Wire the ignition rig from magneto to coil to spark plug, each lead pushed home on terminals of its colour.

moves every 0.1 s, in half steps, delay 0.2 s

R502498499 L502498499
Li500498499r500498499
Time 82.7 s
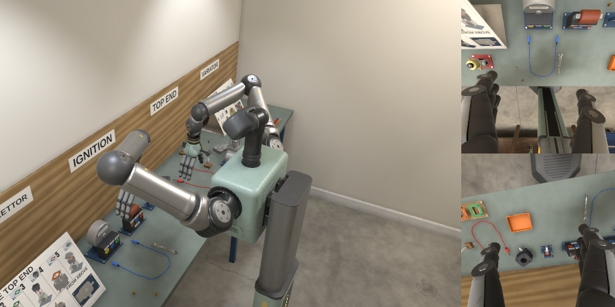C532 R471760626500600499456499410126t500425645i523574647m500574647r477574647e532665662 L422749544501600500545500589126t500576645i523426647m500426647r477426647e429656472

Li500490495r500490495
Li500486493r500486493
Li500480489r500480489
Li500485491r500485491
Li500487491r500487491
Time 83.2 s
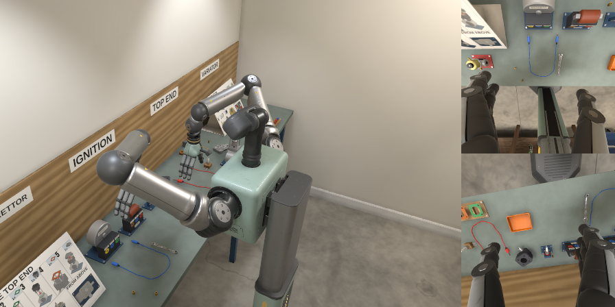C532 R471760627500600499455499410126t500425645i523574647m500574647r477574647e532665662 L422749544501600500545500589126t500576645i523415642m500426647r477415642e429656472

Li500491493r500491493
hold
hold
L498512497500494500500t500496500m500504500
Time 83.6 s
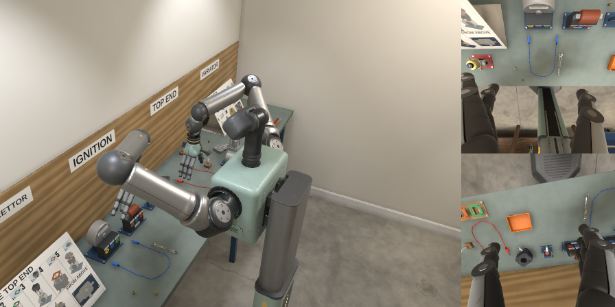C532 R471760627500600499455499410126t500425645i523574647m500574647r477574647e532665662 L422749544501600500545500589126t500576645i523399631m500426647r477399631e429656472

L491532496500482500500t500493500m500507500
L485546495500470500500t500490500m500510500
L483552494499460498500t500489500m500510500
L485552495501448497500t500491500m500511500
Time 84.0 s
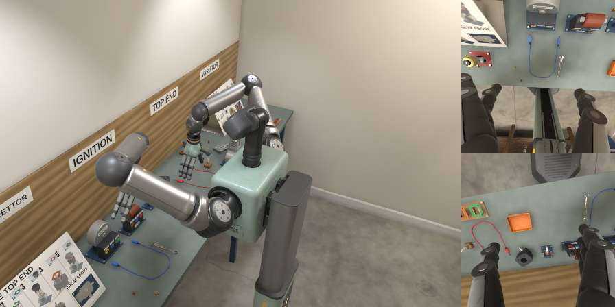C532 R471760627500600499455499410126t500425645i523574647m500574647r477574647e532665662 L420754544501600500537500593121t500571645i523398630m500432647r477398630e428658473

L485552495502440499500t500492500m500511500
L485550495500436500500t500494500m500511500
L486548497499436498500t500494500m500511500e481534504
L486548497501434497500t500494499m500511497e484532500
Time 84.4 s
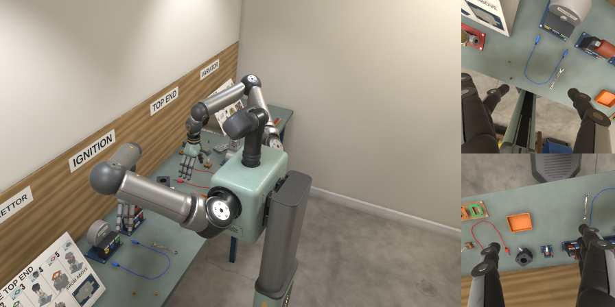C532 R471760627500600499455499410126t500425645i523574647m500574647r477574647e532665662 L417766543503600500498500600097t500560646i523398630m500445647r477398630e423666473

L486546497502434499500t500493499m500511493
L486546497502434499500t500492499m500511489
L486548497502434499500t500491499m500510487
L485546495502434499500t500491496m500510490
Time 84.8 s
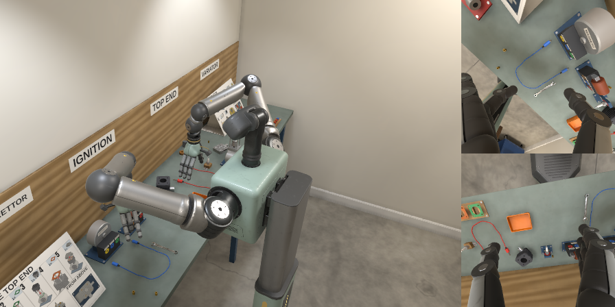C532 R471760627500600499455499410126t500425645i523574647m500574647r477574647e532665662 L413776543504600502451500587076t500553645i523398630m500460642r477398630e419673474

L486544497503434501500t500490493m500510495
L486546497503434501500t500491490m500509498
L486546497502436499500t500490487m500506499e491532501
L486548497503434498500t500490490m500504500
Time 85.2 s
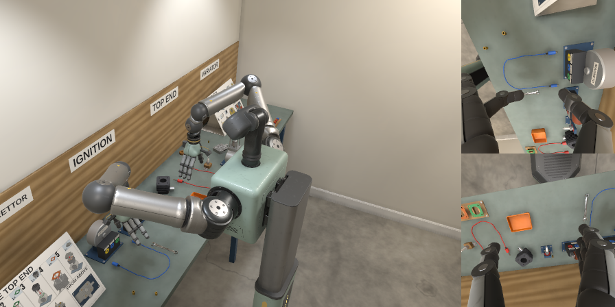C532 R471760626500600499455499410126t500425645i523574647m500574647r477574647e532665662 L410786543503600505415500553052t500542641i523398630m500472631r477398630e416683472

L485546498503436501500t500491494m500502500
L485546498503436501500t500493498
L485546498503434501500t500494500
L485544498504434502500t500499500m500505498
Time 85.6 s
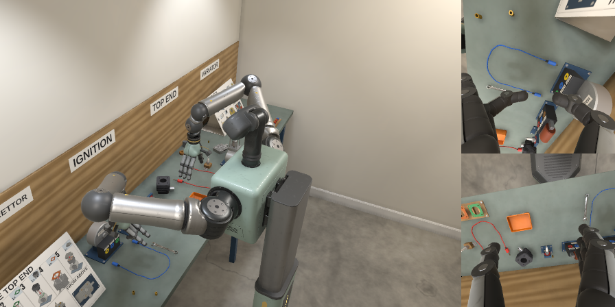C532 R471760626500600499455499410126t500425645i523574647m500574647r477574647e532665662 L406797542501600507400500506035t500530629i523398630m500477631r477398630e414690471

L485546498504434502500t500497501m500500499
L485546498503434501500t500498500m500499500e495534512
L486546497501436502500
L486546497502438503500
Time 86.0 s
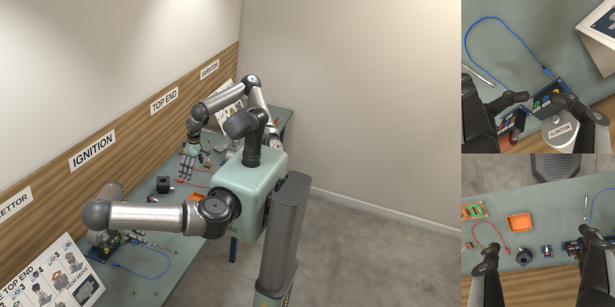C532 R471760626500600499455499410126t500425645i523574647m500574647r477574647e532665662 L402807542496600508409500458030t500526629i523398630m500479630r477398630e413699471

L486546497502440503500t500499500
L487542498502446503500
L489538497501454502500
L492534498501462502500
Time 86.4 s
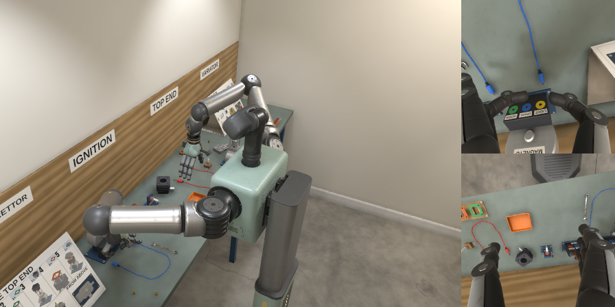C532 R471760626500600499455499410126t500425645i523574647m500574647r477574647e532665662 L399817542491599507437500422030t500525629i523398630m500478630r477398630e413707473

L493528500501470502500
L496518498501480502500
L499508498
hold
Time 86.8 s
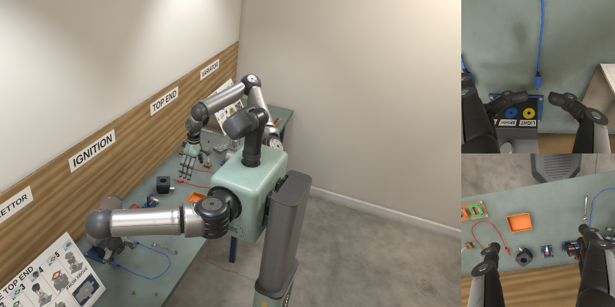C532 R471760626500600499455500410126t500425645i523574647m500574647r477574647e532665662 L396825542489599504460500408030t500525629i523398630m500478630r477398630e413713476

hold
L503498498500500500500
L502498499
L502500499
L503512501e499502514
L504526502
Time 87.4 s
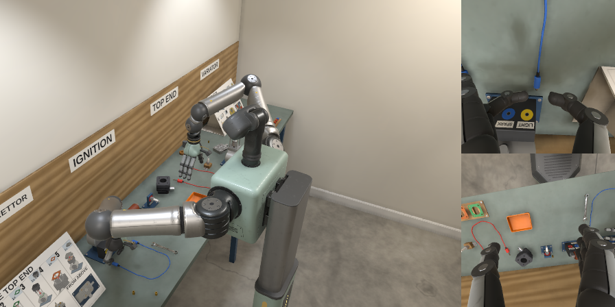C532 R471760626500600499455499410126t500425645i523574647m500574647r477574647e532665662 L396825542489599504462500407030t500525629i523398630m500478630r477398630e413714476

L502534503
L503538501t500498500m500502500
L501534502t500495500m500505500
L502530499
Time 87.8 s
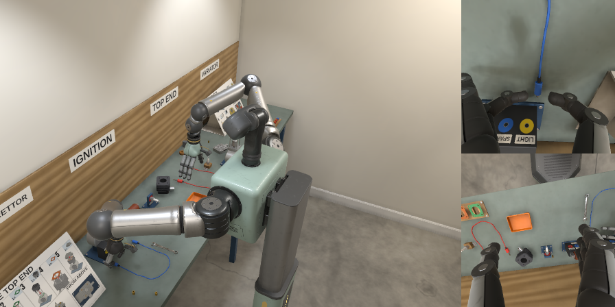C532 R471760627500600499455499410126t500425645i523574647m500574647r477574647e532665662 L396831542489599504462500407029t500524629i523398630m500478630r477398630e413717478

L502522499t500496500m500505501
L502516499t500497500m500505500
L502508499t500497500m500505500
Lt500497500m500505500
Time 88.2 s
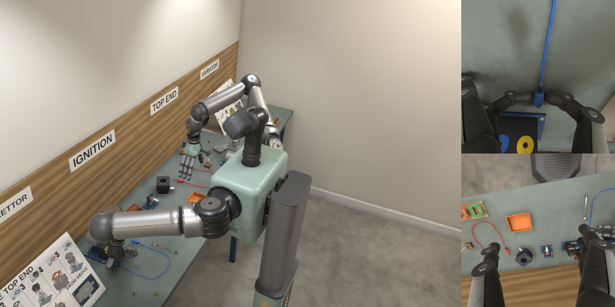C532 R471760626500600499455500410126t500425645i523574647m500574647r477574647e532665662 L396838542489599504462500407020t500520629i523398629m500483631r477398630e413721480

Lt500497500m500505500
L502502499t500496500m500505500
Lt500501500m500501500
Lt500491494i500503502m500515490r500501501
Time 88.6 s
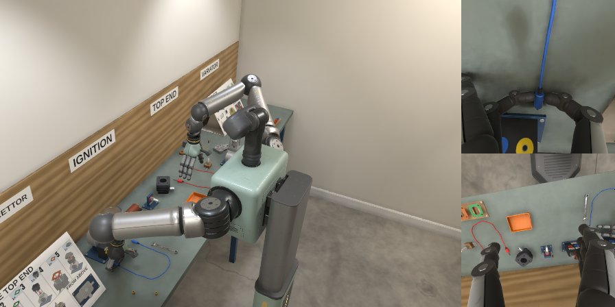C532 R471760626500600499455499410126t500425645i523574647m500574647r477574647e532665662 L396838543489599505462500407012t500517629i523397629m500488631r477398630e413721480

L502498499t500482487i500505505m500527477r500504504
L502474499t500477482i500506506m500533468r500507506
L497448495t500478484m500531472r500507506
L488426488498500501500t500477484i500506505m500533471r500507505
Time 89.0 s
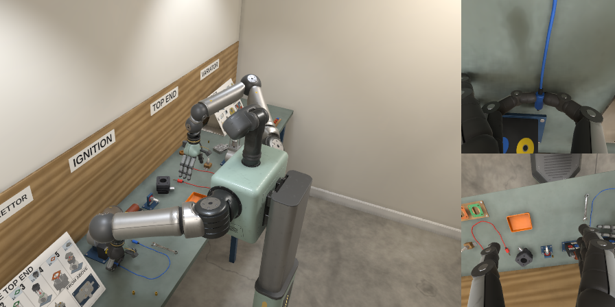C532 R471760627500600499455499410126t500425645i523574647m500574647r477574647e532665662 L397838543489599505462500407007t500515627i523398630m500491628r477400632e413722480

L489422486495500503500t500478485i500509506r500507505e496452489
L507442500489500504500i500507505m500533470e495462524
L534468522485500506500m500534469r500506504e497484558
L555492542487500505500e500502574
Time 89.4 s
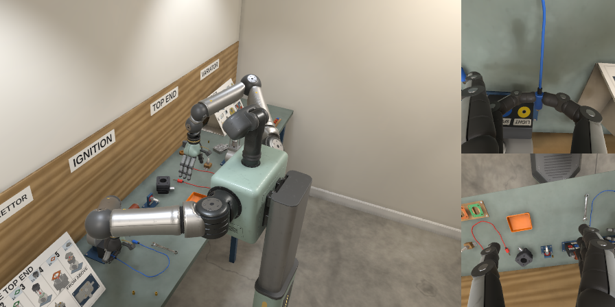C532 R471760626500600499455500410126t500425645i523574647m500574647r477574647e532665662 L394823540487599502462497407006t500514627i523409639m500491629r477409638e413714476

L557506552490500503500e504514581
L526522547e506518569
L491530536
L473528521500498500500
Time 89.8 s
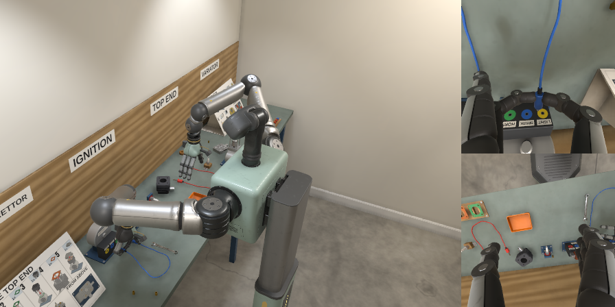C532 R471760627500600499455499410126t500425645i523574647m500574647r477574647e532665662 L404822550484599494462488408006t500514627i523413641m500491629r477413641e412712490

L472520512
L486510504
hold
hold
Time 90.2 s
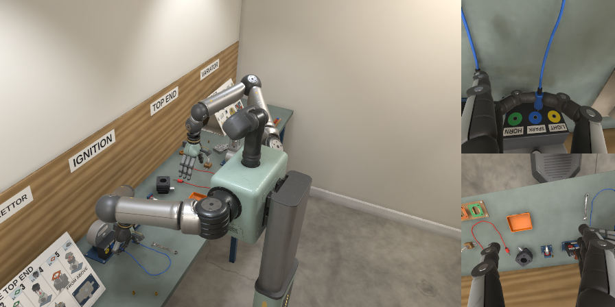C532 R471760627500600499455500410126t500425645i523574647m500574647r477574647e532665662 L399828554484599493463488408006t500514627i523413642m500491629r477414642e414716498

hold
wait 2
L501496497
hold
hold
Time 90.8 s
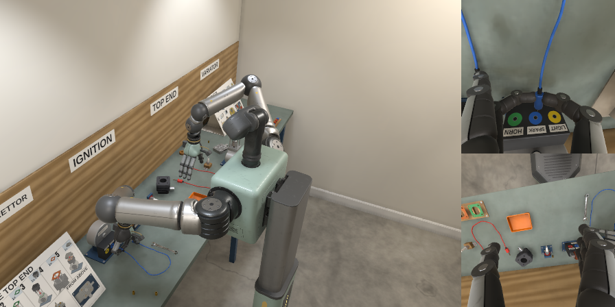C532 R471760627500600499455499410126t500425645i523574647m500574647r477574647e532665662 L399828554484599493463488408006t500514627i523413642m500491629r477414642e414716498

hold
L500500500
L495498503499502498500
L493498504
L491498505499502498500
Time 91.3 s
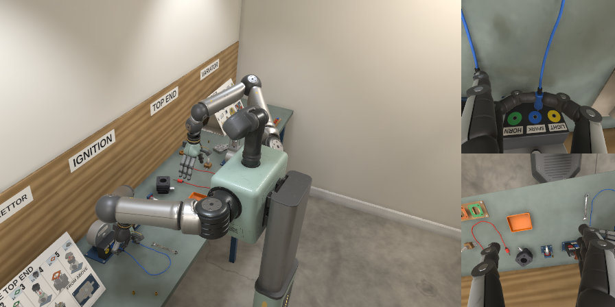C532 R471760627500600499455499410126t500425645i523574647m500574647r477574647e532665662 L399828554484599493463488408006t500514627i523413642m500491629r477414642e414716498

L491498505
L491498505
L492498502
L492498502
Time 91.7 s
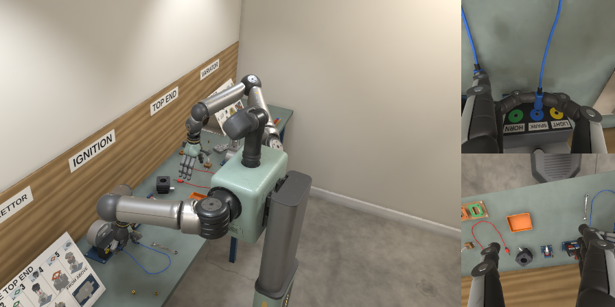C532 R471760627500600499455499410126t500425645i523574647m500574647r477574647e532665662 L397828556485599493462488408006t500514627i523413642m500491629r477414642e414716499

L492498502
L492498502499500498500
L489498502
L488498503
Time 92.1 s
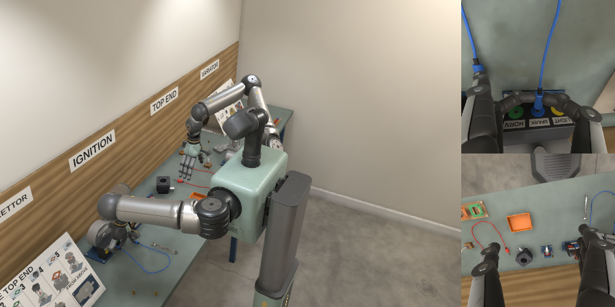C532 R471760627500600499455499410126t500425645i523574647m500574647r477574647e532665662 L395828557485599493462488408006t500514627i523413642m500491629r477414642e414717501

L486498504
L486498504503500501500
L482498506
L480498505
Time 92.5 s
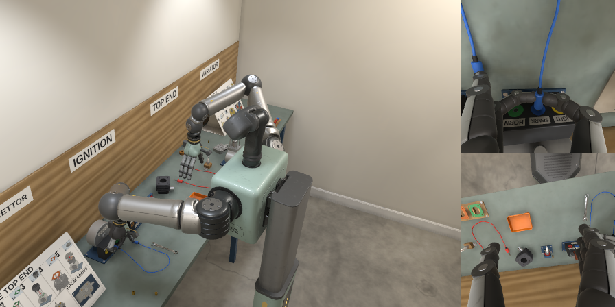C532 R471760626500600499455499410126t500425645i523574647m500574647r477574647e532665662 L393828557486599492461487409006t500514627i523413641m500491629r477414642e415717502

R499500498 L480498505i500498499m500534468r500501501
L480498505
hold
L480498505t500478484r500498498
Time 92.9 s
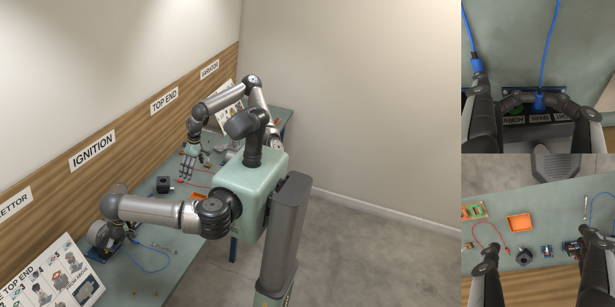C532 R471760626500600499455499410126t500425645i523574647m500574647r477574647e532665662 L392828558487599493461488409006t500514627i523413641m500491629r477414642e415717502

hold
hold
L488498503
L495498499
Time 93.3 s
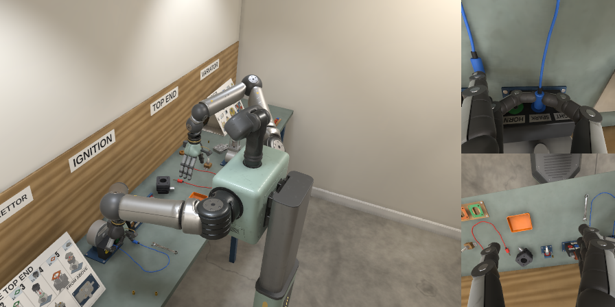C532 R472760626500600499455499410126t500425645i523574647m500574647r477574647e532665662 L392828558487599493461488409006t500514627i523411640m500491629r477413642e415717503

L501498497
L507498496
L507498496
hold
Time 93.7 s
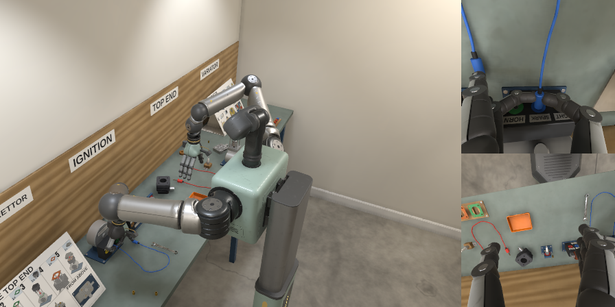C532 R471760627500600499455499410126t500425645i523574647m500574647r477574647e532665662 L392828558486599493461488409006t500514627i523411640m500491629r477414642e414717502

hold
Lt500488492m500520486r500499500
L502500496t500500499m500501500
Lt500501500
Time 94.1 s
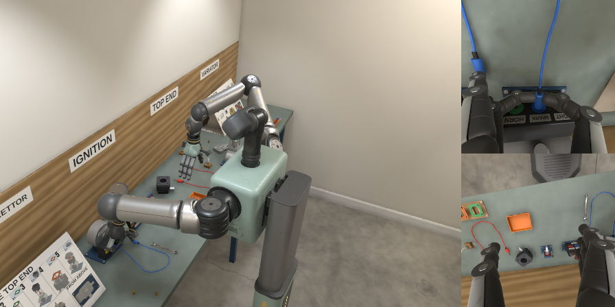C532 R471760627500600499455499410126t500425645i523574647m500574647r477574647e532665662 L393828558486599493461488409006t500514627i523411640m500491630r477415642e414717501

L501500497m500501500
L501498497t500500499m500501499r500501501
L504494495t500501499i500499499m500500499r500500501
L514478492t500504500i500497498m500495499r500497498
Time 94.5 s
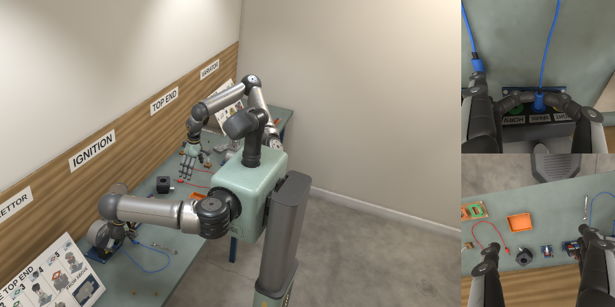C532 R471760627500600499455499410126t500425645i523574647m500574647r477574647e532665662 L393828558486599493461488409010t500516628i523411640m500489631r477414642e414717501

L525460492t500508501i500492494m500491499r500491493
L536452502t500505501i500491493m500492500r500489492e497472495
L547454516503500501500t500500501i500492493m500498501r500489492e499476503
L551474546508500498500t500501501i500492494m500498501r500491493e504490519
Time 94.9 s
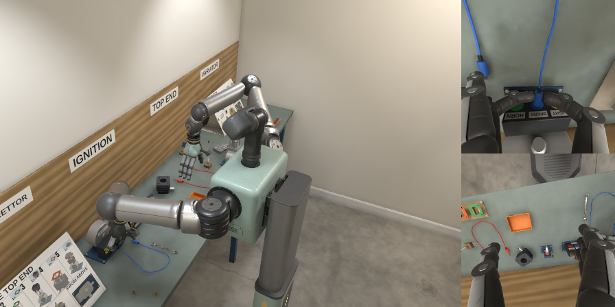C532 R471760627500600499455499410126t500425645i523574647m500574647r477574647e532665662 L395824557486599493461488409017t500519627i523408638m500485630r477412640e414714499

L550496568511498496500t500503501m500496501r500494495e508510537
L543512572512498497500i500493494m500496500r500497497e511518542
L536522560511498498500r500496496
L525530539508500498500i500498498r500496496
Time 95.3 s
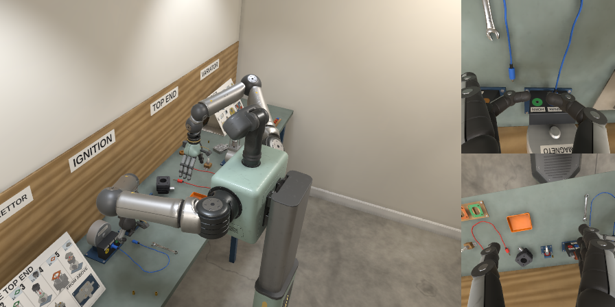C532 R471760626500600499455499410126t500425645i523574647m500574647r477574647e532665662 L405818566487599498462493408024t500522628i523401632m500480631r477401632e414712502

L517536520506500499500
L507522508
hold
hold
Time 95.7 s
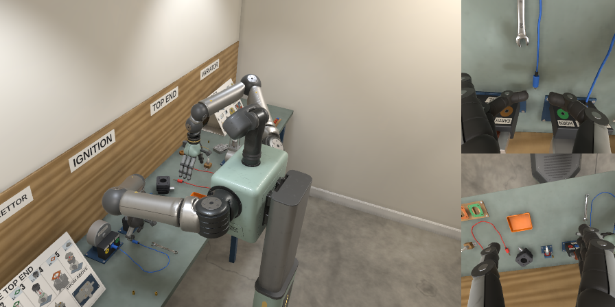C532 R471760627500600499455499410126t500425645i523574647m500574647r477574647e532665662 L411824576489599504462499407029t500524629i523398629m500478631r477401632e416717508

hold
L500512500
L498526501
L498536501500502500500
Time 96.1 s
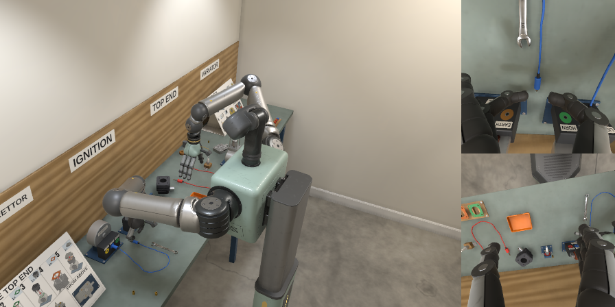C532 R471760627500600499455499410126t500425645i523574647m500574647r477574647e532665662 L411825576489599505462500407029t500524629i523397629m500478631r477401632e416718508

L498538501t500497500m500502500r500496497
L500536500t500494500m500505500
L502530499
L502524499m500505500
